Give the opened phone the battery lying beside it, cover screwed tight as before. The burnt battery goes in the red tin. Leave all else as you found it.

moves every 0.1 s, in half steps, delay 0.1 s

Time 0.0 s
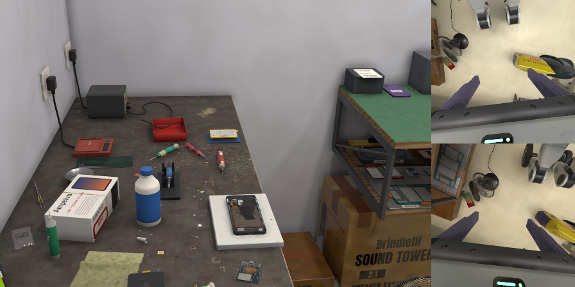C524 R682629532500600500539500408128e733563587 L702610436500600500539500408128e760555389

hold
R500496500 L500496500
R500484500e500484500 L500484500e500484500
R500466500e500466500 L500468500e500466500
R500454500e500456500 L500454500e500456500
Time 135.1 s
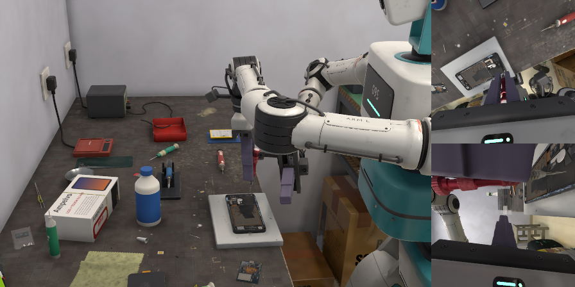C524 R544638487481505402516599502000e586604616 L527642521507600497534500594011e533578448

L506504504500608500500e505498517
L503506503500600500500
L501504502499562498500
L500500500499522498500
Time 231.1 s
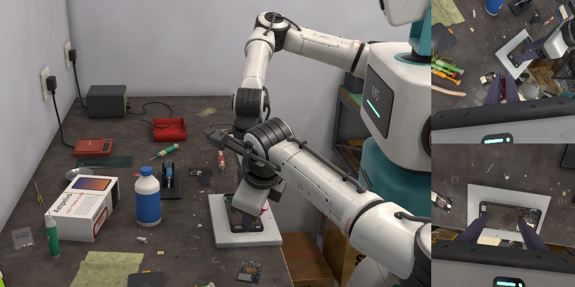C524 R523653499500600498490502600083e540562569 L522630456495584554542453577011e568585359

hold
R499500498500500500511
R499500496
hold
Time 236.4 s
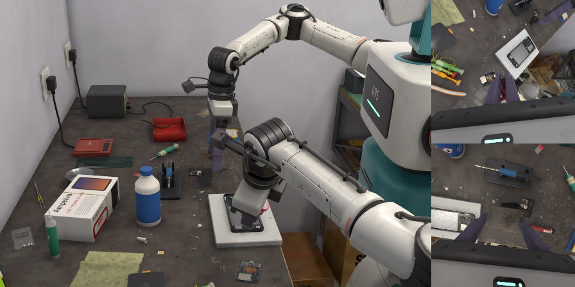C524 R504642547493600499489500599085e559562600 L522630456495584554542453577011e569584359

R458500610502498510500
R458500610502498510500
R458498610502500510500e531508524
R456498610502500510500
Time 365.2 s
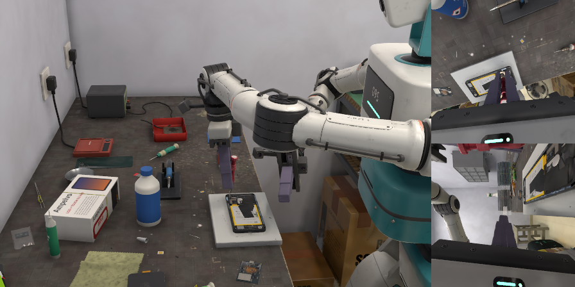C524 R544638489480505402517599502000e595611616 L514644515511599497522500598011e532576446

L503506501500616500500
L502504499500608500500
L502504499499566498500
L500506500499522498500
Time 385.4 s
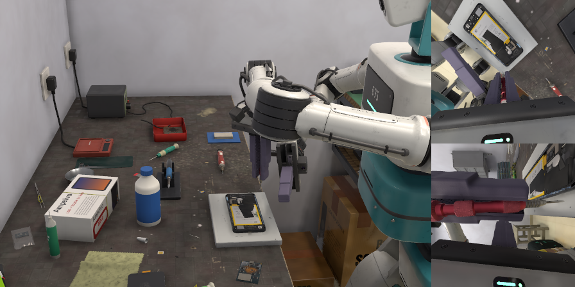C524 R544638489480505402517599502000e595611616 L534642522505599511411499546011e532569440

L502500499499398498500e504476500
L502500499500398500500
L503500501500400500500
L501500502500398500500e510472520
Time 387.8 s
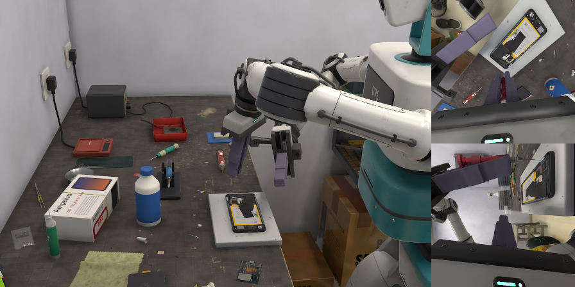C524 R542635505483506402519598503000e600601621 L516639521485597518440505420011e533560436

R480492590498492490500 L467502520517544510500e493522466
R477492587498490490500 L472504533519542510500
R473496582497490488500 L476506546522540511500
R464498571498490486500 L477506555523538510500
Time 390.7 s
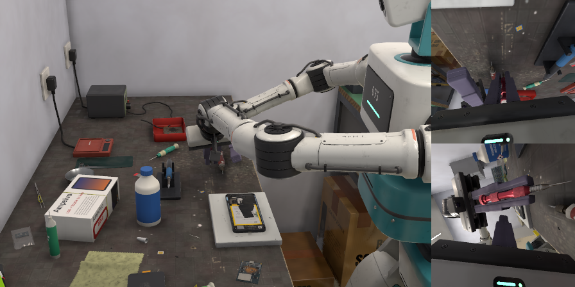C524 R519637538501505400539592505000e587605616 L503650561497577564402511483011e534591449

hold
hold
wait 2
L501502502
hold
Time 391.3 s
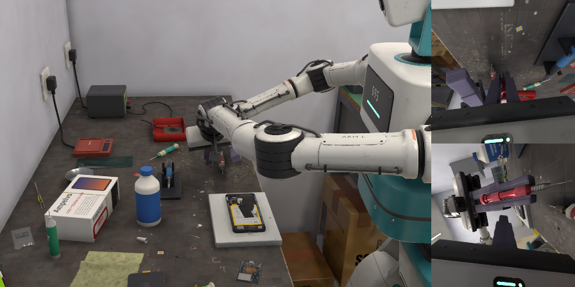C524 R519637538501505400539592505000e587605616 L503650561497577564402511483011e534591449

L500502500
L500502500
L500502500
L500502500
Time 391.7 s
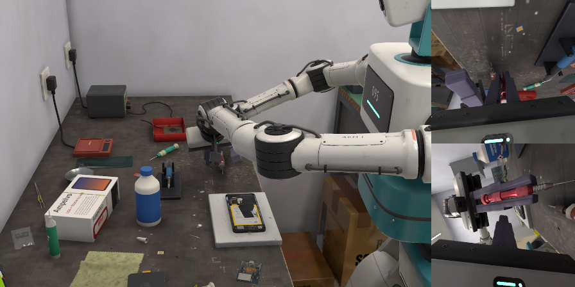C524 R519637538501505400539592505000e587605616 L503651561497577564402511483011e534591449

hold
hold
hold
hold
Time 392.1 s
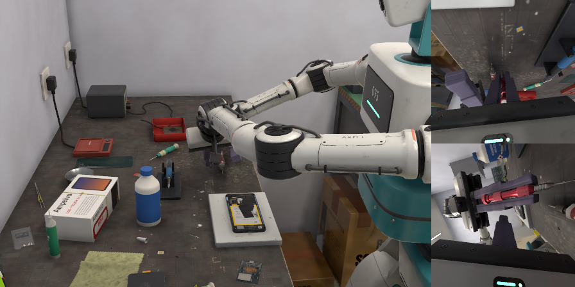C524 R519637538501505400539592505000e587605616 L503651561497577564402511483011e534591449

L500498500
hold
L500496500
hold
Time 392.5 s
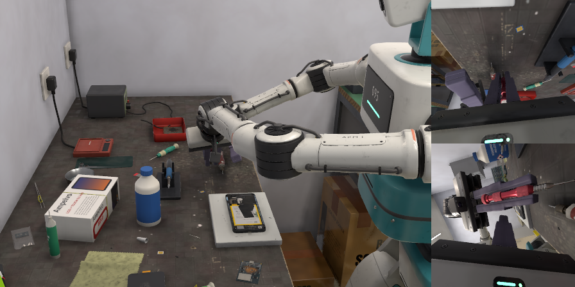C524 R519637538501505400539592505000e587605616 L503650561497577564402511483011e534591449

L500498500
L500498500
L500496500
L500494500
L500494500
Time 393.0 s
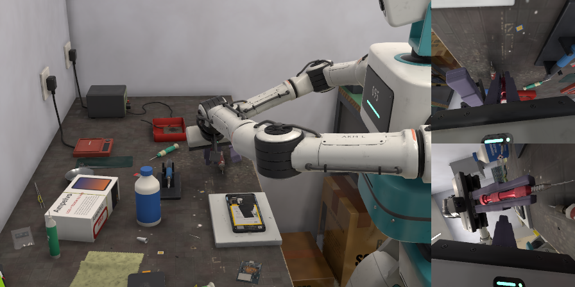C524 R519637538501505400539592505000e587605616 L503650561497577564402511483011e534591449

L500494500
hold
hold
hold
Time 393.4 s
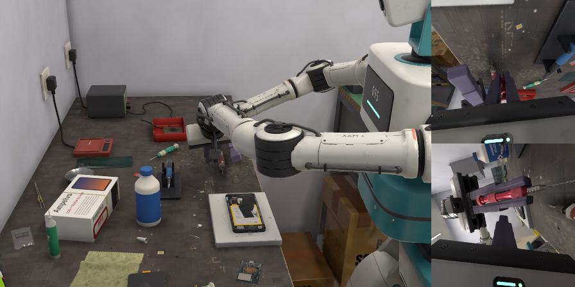C524 R519637538501505400539592505000e587605616 L503649561497577564402511483011e534590449

L499496496
L499494492
L501488487
L503484480e491482478
R507494501 L503482469497498499500
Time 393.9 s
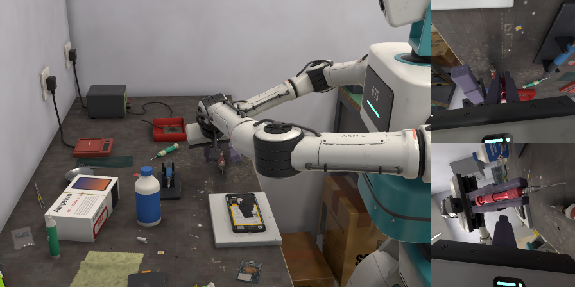C524 R519637538501505400539592505000e587605616 L503647559497577564402511483011e533589447

R514490503 L503484460495496498500
R526486500501502502500 L505484453495496498500
R539482495501504504500 L505486448493494499500
R552488484502508510500 L507488448490492497500
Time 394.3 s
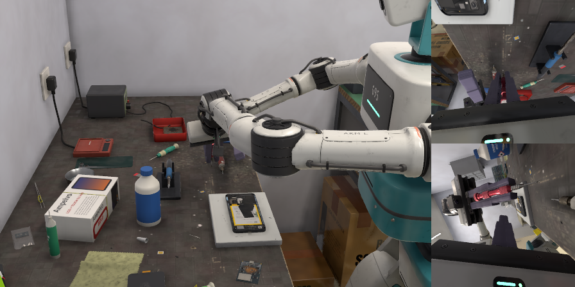C524 R522635538500505400539592505000e590602618 L504643551496579561403511480011e531585439

R559496470502510514500e531480513 L507490448490488496500e496466463
R557500453500510515500e545466516 L509490447487480494500
R549502439502512514500 L512490445483472494500
R537504427501512513500 L519492445477464492500
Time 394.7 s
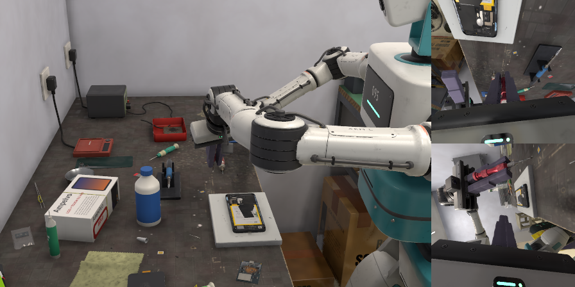C524 R534634531493506400530595503000e601595622 L505641539492584554406511469011e530577430

R526506416500508511500 L521496446474456489500
R521506412502508510500 L522496452476450488500
R518506411502508510500 L522496459478448487500
R516506416501506508500 L522496469482448488500e510464535
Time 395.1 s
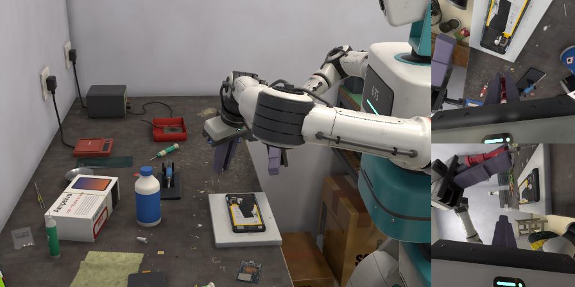C524 R541635513485506401522598502000e603596622 L510640527484592535422509438011e531566430

R512508422500504506500 L520500481485446489500e511470539
R508512434501504504500 L518500491489444489500e511478543
R504512447501502502500 L516500498491442489500
R502510462 L517500500492442490500
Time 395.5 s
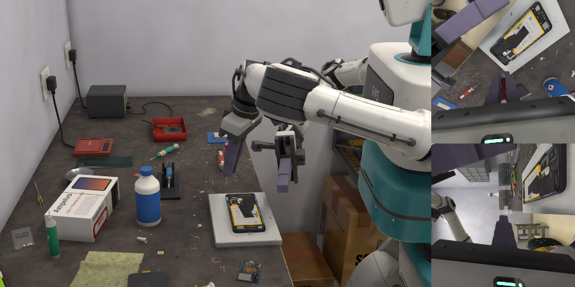C524 R544637496481505402517599502000e598606619 L514639522482597516455506411011e533559438

R501506476 L520502501492444490500
R500502489 L518502501494444491500
L518502501495442493500e512494534
R500500500 L519502499496442495500e512492530
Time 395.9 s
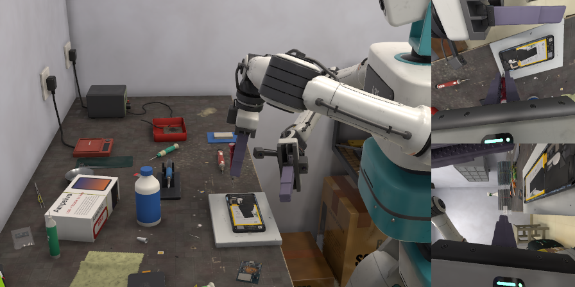C524 R544638489480505402516599502000e595611616 L518640522485599502498502400011e536559447

L519500499499442498500e511490522
L519502499500440500500
L518502501500440500500
L518502501500442500500
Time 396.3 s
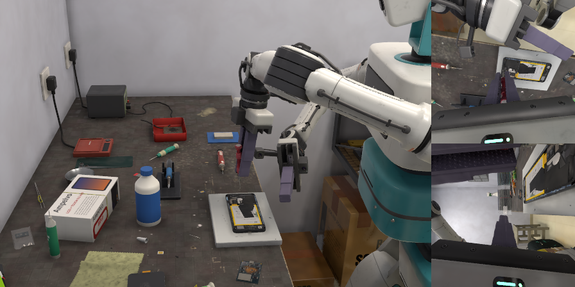C524 R544638489480505402517599502000e595611616 L523640522488599494543500409011e538557453

L519502499500442500500
L517502500500440500500
L515504500500442500500e499514507
L513504501500448500500e494522502
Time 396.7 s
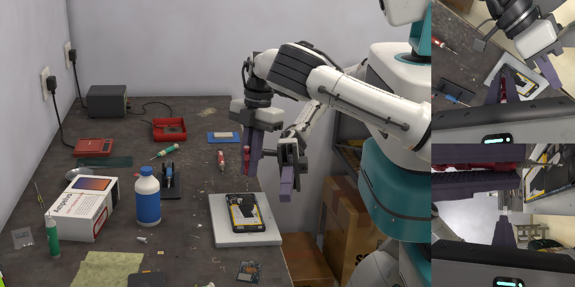C524 R544638489481505402516599502000e595611616 L527640522492599490578500438011e539557456

L509504501502454499500e492524497
L506504500500468500500e496518500
L502502499500480500500
L502500499
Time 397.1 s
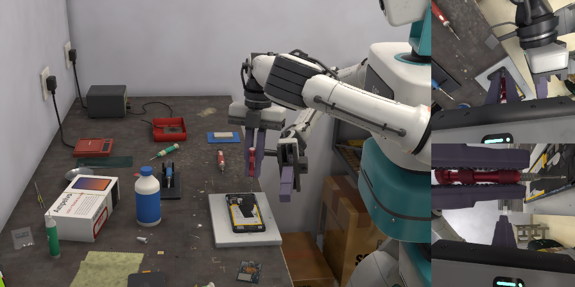C524 R544638489481505402517599502000e595611616 L529641522496599488595500468011e538561457

L500500500500498500500
hold
hold
hold
L502504499
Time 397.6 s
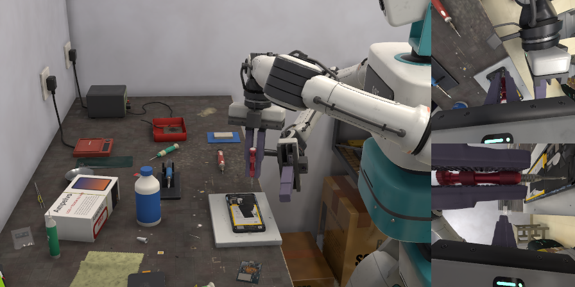C524 R544638489481505402516599502000e595611616 L529641522497599488596500472011e538562457

L502506499
L500506500
hold
L500502500
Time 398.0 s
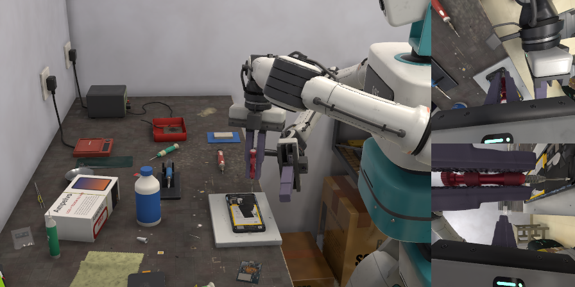C524 R544638489481505402516599502000e595611616 L529643522497599488596500472011e538562457

hold
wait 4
L500502500
hold
L500502500
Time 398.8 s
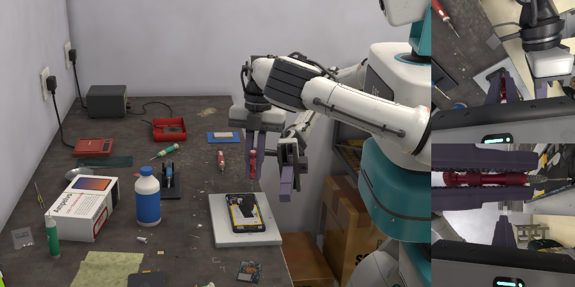C524 R544638489481505402516599502000e595611616 L529643522497599488596500472011e538562457

hold
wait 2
L500502500
hold
L500502500
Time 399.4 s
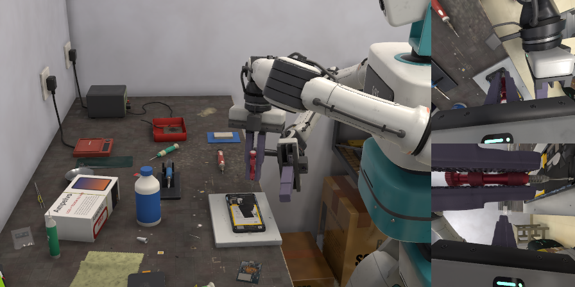C524 R544638489481505402516599502000e595611616 L529643522497599488596500472011e538563457

hold
hold
hold
L500502500
hold
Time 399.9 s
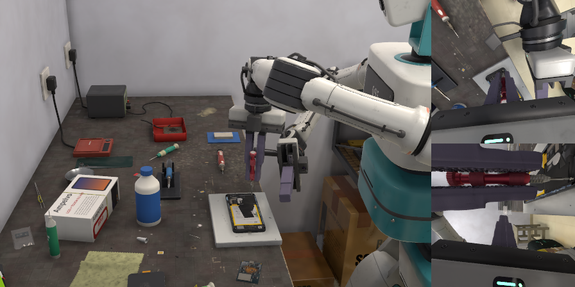C524 R544638489481505402516599502000e595611616 L529644522497599488596500472011e538563457

L500502500
L500504500
L500506500
hold
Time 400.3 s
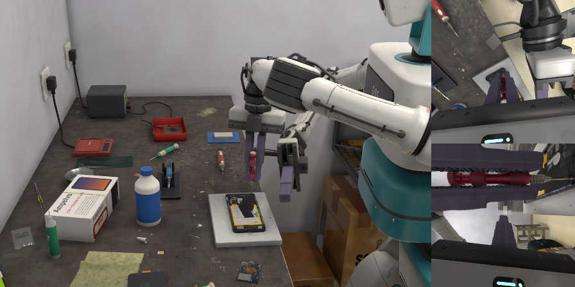C524 R544638489481505402516599502000e595611616 L529644522497599488596500472011e538563457

hold
L500504500
L500502500
L500500500
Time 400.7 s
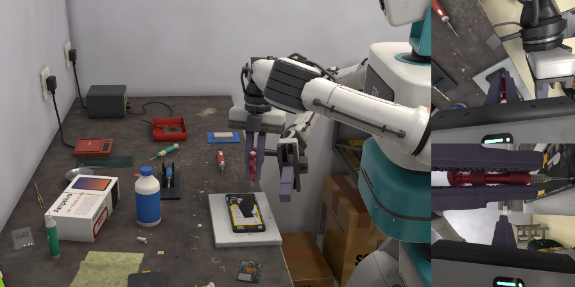C524 R544638489481505402516599502000e595611616 L529644522497599488596500472011e538563457

L500498500
hold
hold
hold
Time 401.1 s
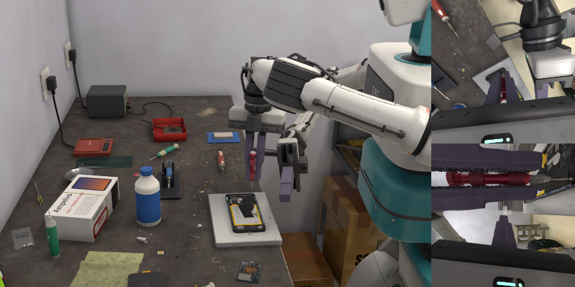C524 R544638489481505402517599502000e595611616 L529644522497599488596500472011e538563457

hold
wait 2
L500502500
hold
hold
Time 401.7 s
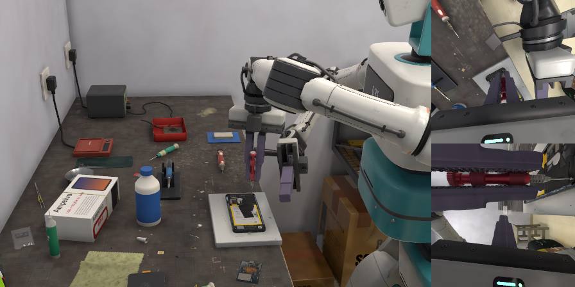C524 R544638489481505402516599502000e595611616 L529644522497599488596500472011e538563457

hold
hold
hold
hold
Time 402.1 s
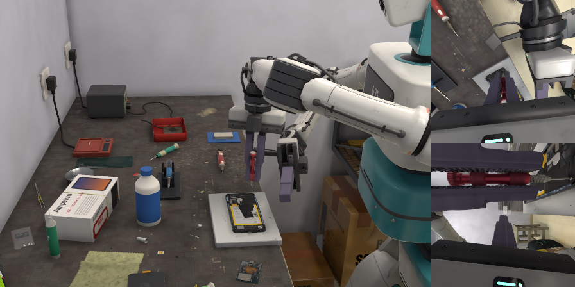C524 R544638489481505402516599502000e595611616 L529644522497599488596500472011e538563457

hold
L500498500
hold
hold
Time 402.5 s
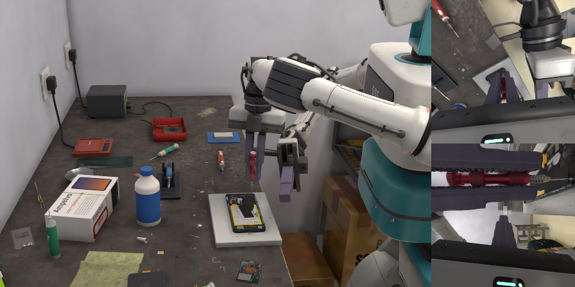C524 R544638489481505402517599502000e595611616 L529644522497599488596500472011e538563457

hold
hold
L498500501
hold
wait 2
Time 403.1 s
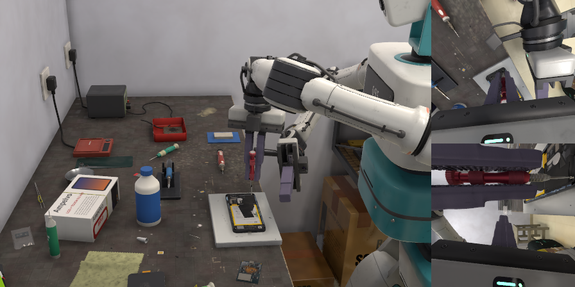C524 R544638489481505402516599502000e595611616 L529644522497599488596500472011e538563457

hold
hold
hold
L503500501
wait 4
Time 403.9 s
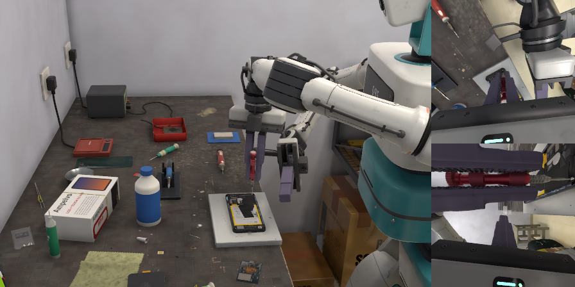C524 R544638489481505402516599502000e595611616 L529644522497599488596500472011e538563457

L499500498
hold
hold
hold
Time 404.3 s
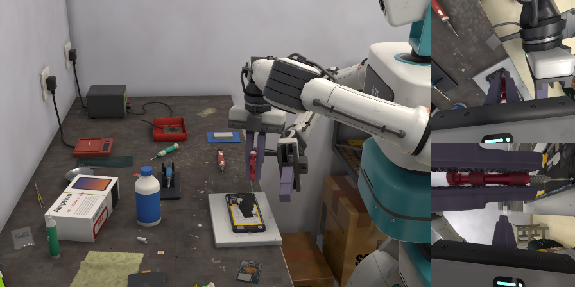C524 R544638489481505402516599502000e595611616 L529644522497599488596500472011e538563457

hold
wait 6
L498500501
hold
hold
